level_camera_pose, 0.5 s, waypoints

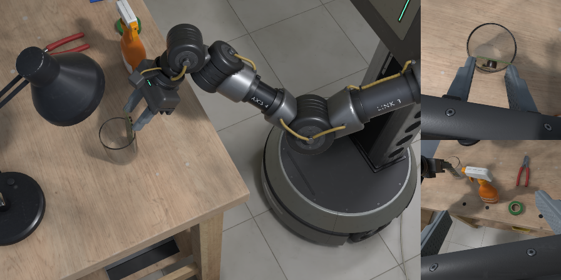R -79 767 991, -52 64 -57, -74 1 68, 110. L -163 1024 596, -55 79 -27, -44 0 90, 39. Camera 1154, 0 88 47, 100 0 0
R480692498448564443426501568110 L459756399445579473456500590039

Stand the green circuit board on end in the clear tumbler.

L459756399445579474456500590062
